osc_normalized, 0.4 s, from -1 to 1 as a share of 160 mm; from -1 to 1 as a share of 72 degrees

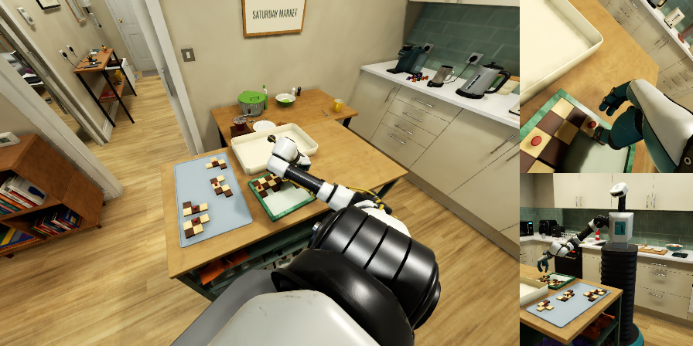R 332 -566 85, 2 -2 -100, -16 -99 2, 26, tips 15 26 124, 24 67 125, 6 67 125, -10 42 63, -22 40 58. Base. Head -44 47. Camera 48 -62 668, 49 -47 -73, -70 -72 0

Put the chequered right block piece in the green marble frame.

[0.002, -0.003, 0.042, 0.000, 0.000, 0.000, 0.45, 0.000, 0.000, 0.000, 0.000, 0.000, 0.000, 0.000, 0.000, 0.000, 0.000, -0.005, 0.015, 0.002, -0.009, 0.011, 0.000, 0.000, 0.000, 0.000, 0.000]
